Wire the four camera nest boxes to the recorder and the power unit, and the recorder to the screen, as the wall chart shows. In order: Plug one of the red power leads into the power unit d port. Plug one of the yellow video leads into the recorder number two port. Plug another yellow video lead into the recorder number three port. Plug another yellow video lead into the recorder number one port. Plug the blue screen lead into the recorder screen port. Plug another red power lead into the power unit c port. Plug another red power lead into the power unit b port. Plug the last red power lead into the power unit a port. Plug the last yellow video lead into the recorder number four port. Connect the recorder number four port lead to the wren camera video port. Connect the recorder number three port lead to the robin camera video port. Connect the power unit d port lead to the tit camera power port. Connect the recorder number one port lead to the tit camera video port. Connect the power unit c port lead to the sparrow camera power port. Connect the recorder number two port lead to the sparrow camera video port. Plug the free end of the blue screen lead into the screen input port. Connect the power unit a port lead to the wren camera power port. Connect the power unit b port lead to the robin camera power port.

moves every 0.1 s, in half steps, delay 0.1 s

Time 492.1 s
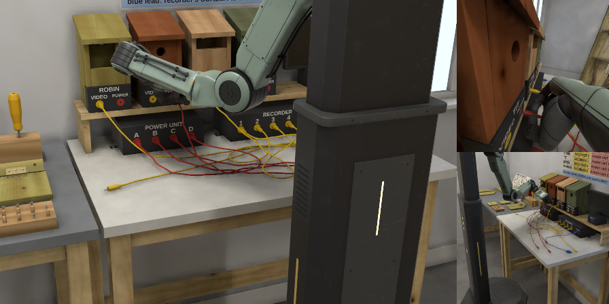C522 R465624663500585552594483528000t522542629i525567631m508554576r487552567e509589574

R497498506
hold
Rt501506498i501494497
R498500502t501507497i501493496
Rt502508497i502492496
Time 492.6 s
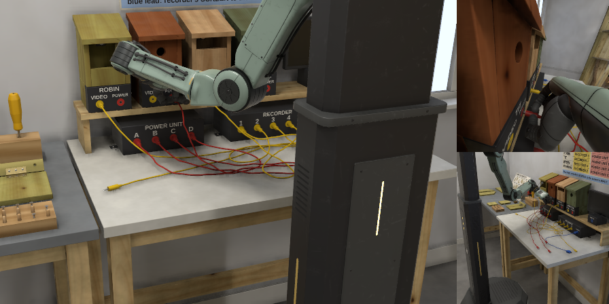C522 R465624663500585552594483528000t522542629i525567631m508554576r487552567e509588574

Rt502509496i502491495
Rt502510495i502490494
hold
hold
hold
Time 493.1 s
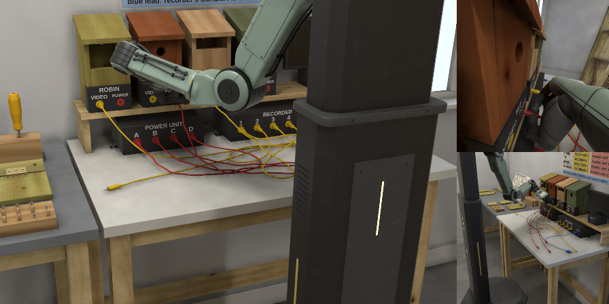C522 R465624663500585552594483528000t522542628i525567631m508554576r487552567e509588574

R498498504t502516492i503485490r500499501
R499498506t503520490i504481488
R497498510t503520489i504481487
R493500513t504520489i503480486
R494500517r500501500
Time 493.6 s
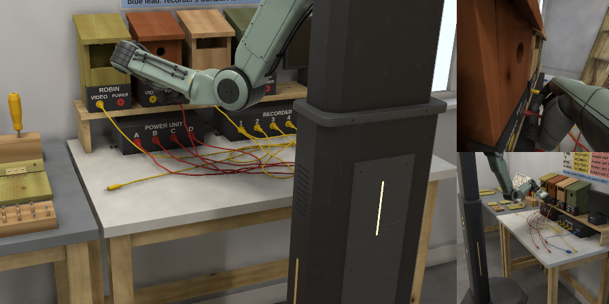C522 R465623664500585552594483528000t521543628i525567631m508554576r487551568e508588575

R492500519
R492498519
R492498517
R495498513
hold
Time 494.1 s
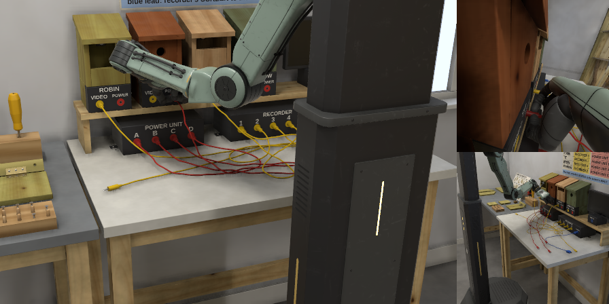C522 R464624666500585552594483528000t520543628i525567631m508554576r487552568e507587576

R497498508
R497498506
R499498506
hold
hold
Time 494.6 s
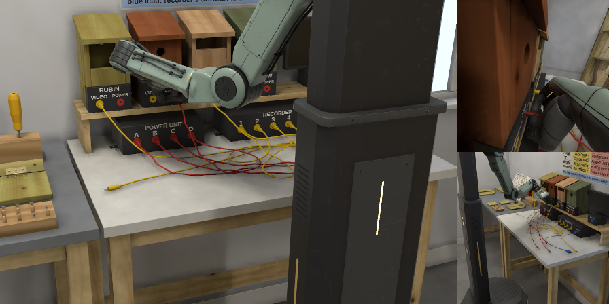C522 R464624666500585552594483528000t520543628i525567631m508554576r487552568e507587576

R498498504t504510496i502489494
R500498502t499500500i500499500
Rt500499500i500501500
R500498502
R502496498500496500500t501499500i500502500
R503488492500490500500t500499500
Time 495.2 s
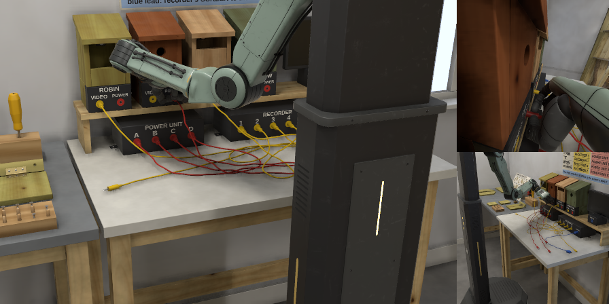C522 R464623666499585552594483529000t520542628i525568632m508554576r487552568e508588575

R506480481500484500500t500495500i499505500m500500501r500500501
R509476471498478502500t501492500i498509499m500499506r500498505
R506476465498472504500t502492501i498509499m500500507r500497508
R500480462500466502500t502496500m500500507r500497508
R492490461500464502500t501500500m500500507r500499506
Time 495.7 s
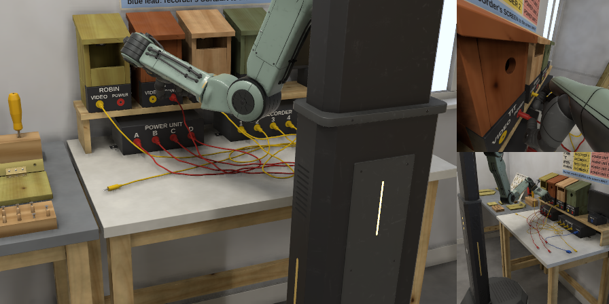C522 R464617657486586549585485551013t521533629i523578631m508553583r487549575e520594566

R484502462498466502500m500499506
R476510464498466502500r500500502
R472514467498464504500m500500502
R474516469498464504500
R478514468498466502500r500500501
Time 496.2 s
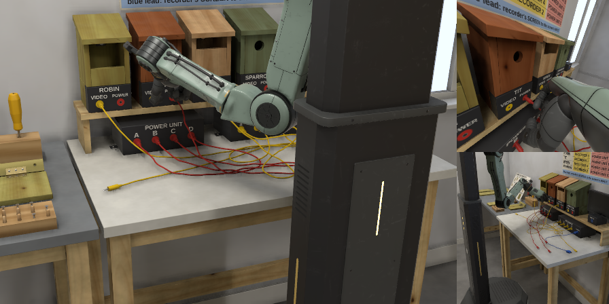C522 R457619647468586540563488577012t522534629i523579631m508552589r487549579e531597558

R482510466498466502500
R482508466496464504500
R482506466496464504500
R484504468498466502500
R486504467498466502500
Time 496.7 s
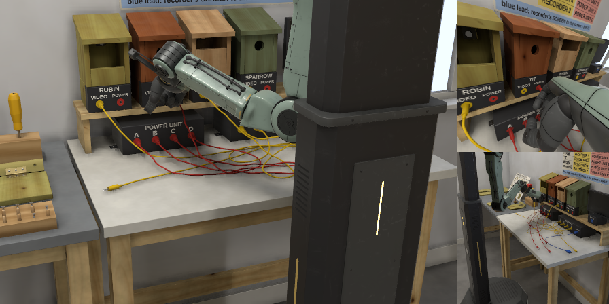C522 R451621637456586525535490593012t522534629i523579631m508552589r487549580e542599552

R486506467496464502500
R486506465496464502500
R486508461496466500500
R485512459496466500500
R485514457496464502500
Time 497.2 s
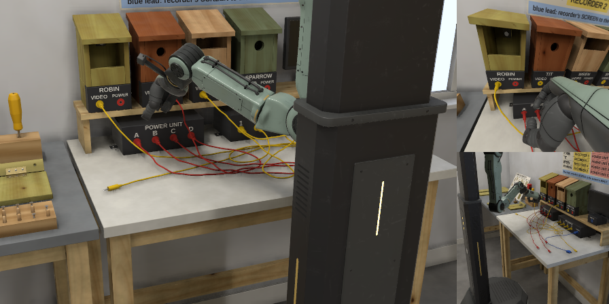C522 R447623627450586508505493600012t522534629i523579631m508552589r487549580e548599548

R484518451496464502500
R484526445496466500500
R485534437496466500500
R484544433496464500500
R483550436496464500500
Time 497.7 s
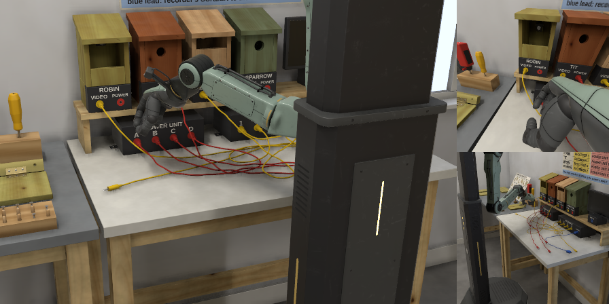C522 R442632609451586487468496595012t522534629i523579631m508552589r487549580e555599544

R484556443496466498500
R483560454496464498500
R482558464496466500500
R483550476496472500500
R488538485498478498500
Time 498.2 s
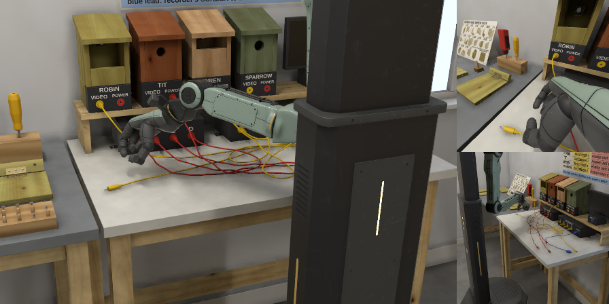C522 R437647597458586470440499580012t522534629i523579631m508552589r487549580e554599544

R493524493498486498500
R498512496498494500500
R500506498
R500502500
hold
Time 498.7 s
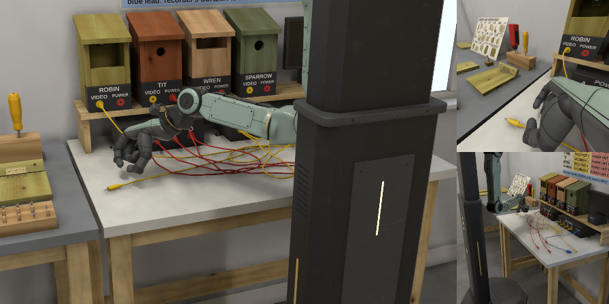C522 R436650595461586466435500576012t522534629i523579631m508552589r487549580e552599545

hold
R494506487
R487514473
R482522464500502500500
R479528460
R484528470500502500500
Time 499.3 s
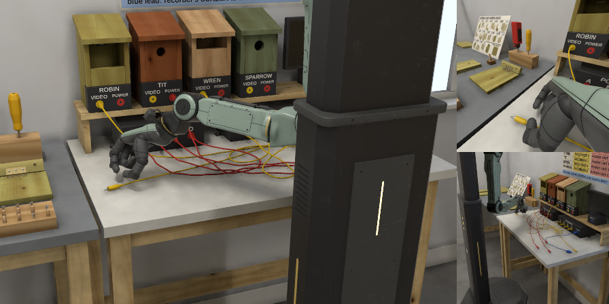C522 R434653591461586467436500577012t522534629i523579631m508552589r487549580e553599546

R492524485
R497520494
R500516498t500501500i500498500
R500510500t501504500i501495500
R500506500i501495500
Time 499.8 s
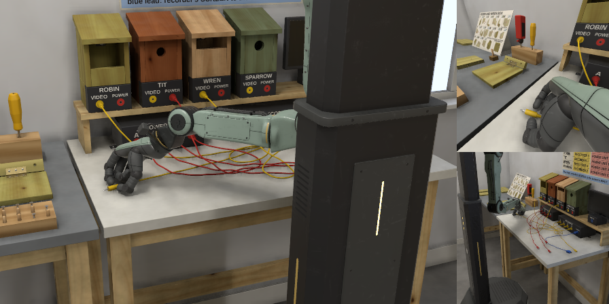C522 R431660586460586467436500577012t522534628i523579631m508552589r487549580e552599546

Ri501495500
Rt499502500i500495500
Ri500495500
Rt499502500i500495500
Rt499503500i500495500
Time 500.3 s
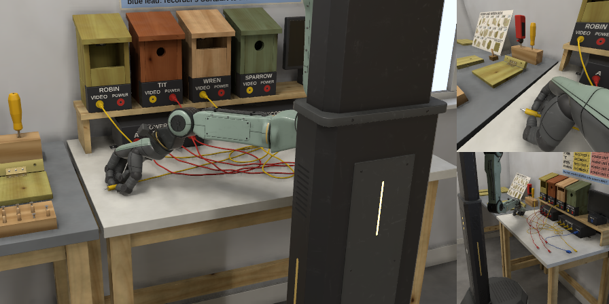C522 R431660586460586467436500577004t523538628i524571631m508552589r487549580e552599546

Rt499503500i500495500
Rt499500500i500499500
R500504500t500503499i501497498m500500499r500500499
R500498502t500507497i501493496m500500496r500500496
R502490502500502500500t501510496i502490495
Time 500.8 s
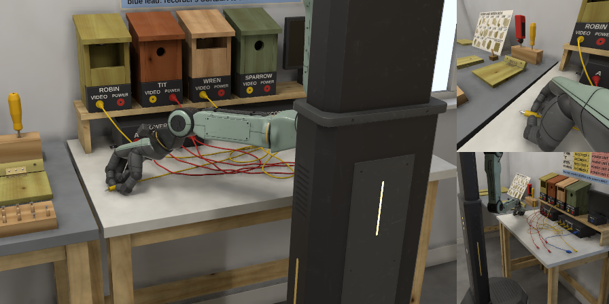C522 R431660586460586467436500577000t523540628i525567630m508552589r487549579e552599546

R503474508500506500500t500508497i501492496m500500496r500500496
R506462513500510500500t500505498i501495498m500500496r500500497
R509454525500516500500t500504499i501497499m500500496r500500497
R512452531500522500500i501496498m500500496r500500497
R509460529500520500500m500500496r500501497
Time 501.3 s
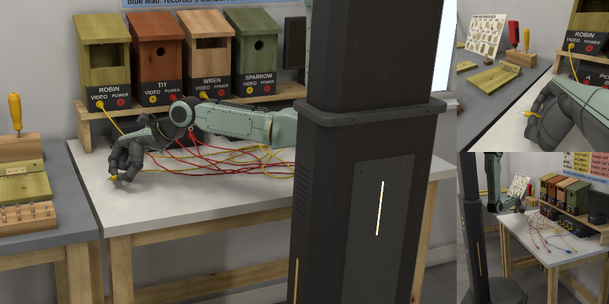C522 R433651591457586471445500583000t522541628i525566631m508553582r487549573e554599545

R506474521500516500500t501506497i501495497m500500496r500501497
R503486512500510500500t501505498m500500497r500501497
R500494504i500496498m500501498r500501497
R500498502t500504498m500501498
Rr500502499
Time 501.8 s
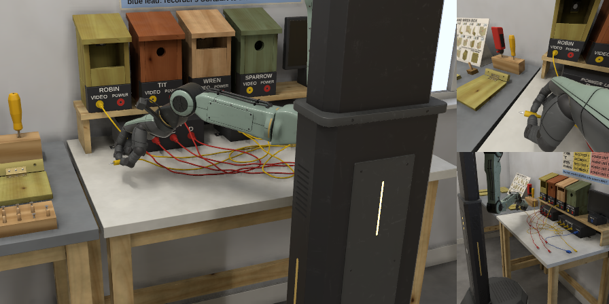C522 R434645595454586476454500589000t522541628i525566630m508553577r487550568e555599545

hold
hold
R500488500502508500500
R502474500502518500500
R506458499502526500500t501505498
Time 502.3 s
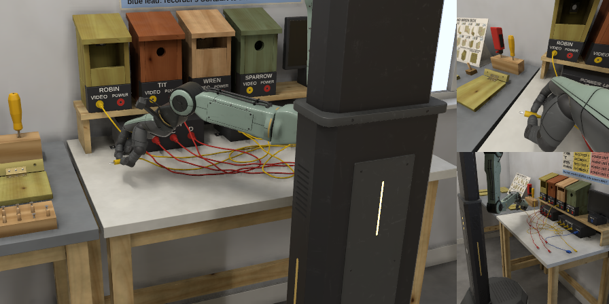C522 R434643595453586478458500591000t522541628i525566630m508554576r487552568e555599545

R510442503504530500500t501506498i501495498
R517428506504534502500t501507497i501494497
R523420509504534502500t501508497i501493496
R528420513502534500500t501508496i501492495
R530424517502534498500t501509496i502491495
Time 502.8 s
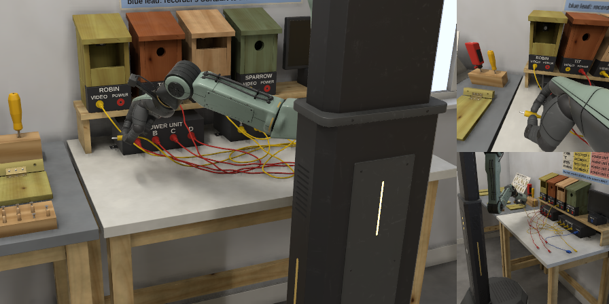C522 R438627597449586495484496599000t522541628i525566631m508554576r487552568e557598546

R529438521504534498500
R523454526504534498500
R521468526504534498500
R519478526504536498500
R515486528504536498500
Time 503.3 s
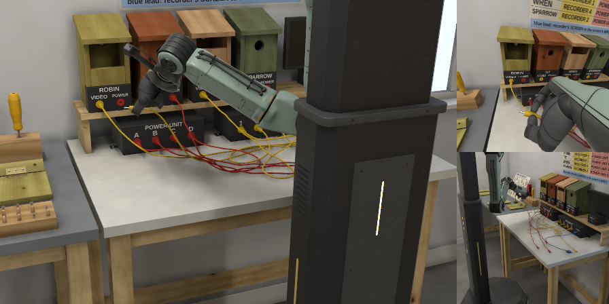C522 R446611605451586516520493598000t522541628i525566631m508554576r487552568e549599548

R516492530504534498500
R514498531502534498500
R514500533502534498500
R512504537504536496500
R512506539504536496500
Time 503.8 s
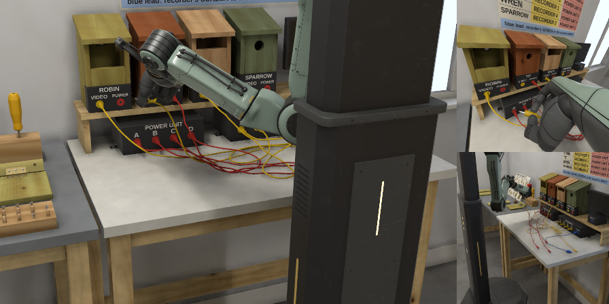C522 R451610614460586533551490586000t522541628i525566631m508554576r487552568e538599551

R511506545502534496500
R512510551502534496500t501508497i501493496
R511516559504534496500t501509496i501492495
R510522567504534496500i501491495
R504526574502536498500
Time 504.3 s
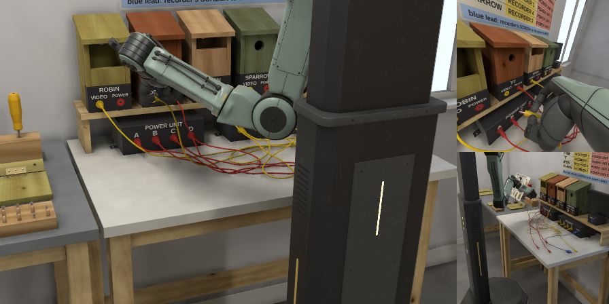C522 R455613629477586546576486564000t522541629i525566631m508554576r487552568e524596556

R499530579502534498500
R492530575502532496500
R488530570502532496500
R486526556500528498500
R486520540500522498500
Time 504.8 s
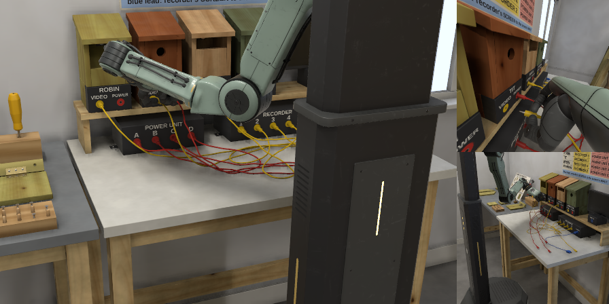C522 R455621648494585552591483539000t522541629i525566631m508554576r487552568e510590567

R491512523500512500500
R495504513500506500500
R498500504t501508497i501493496
Rt501505498i501495497r500500499
Rt501504498i501496498
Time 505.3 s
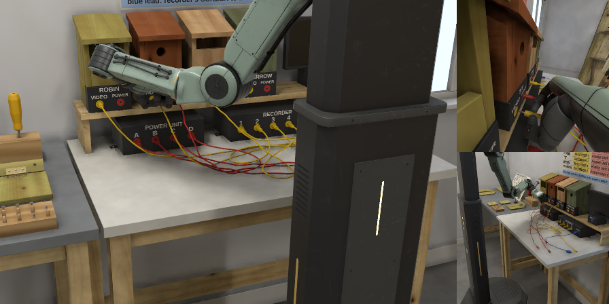C522 R453624655501585552594482528000t522541629i525566631m508554576r487552568e501585573

hold
hold
R498500504498498500500r500500501
R499500508496496500500
R499500506
